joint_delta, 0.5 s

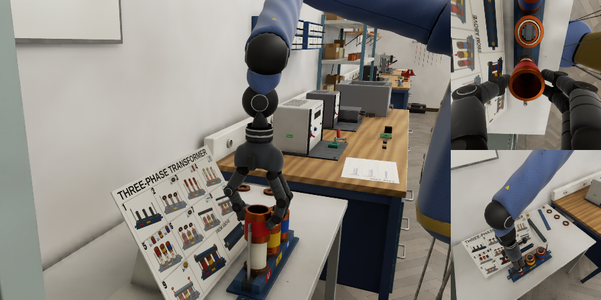R joints 110 -1 -112 120 -61 7 18, 490 167 169, -1 0 -100, -98 -18 1, 51, tips 0 -37 176, 15 37 178, -15 36 178. Torso joints 794. Base. Camera 64 910 551, 55 -79 -26, -82 -57 1

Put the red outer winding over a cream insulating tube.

R481494486494504479496484t500516496i500487497m500488497 B500500500
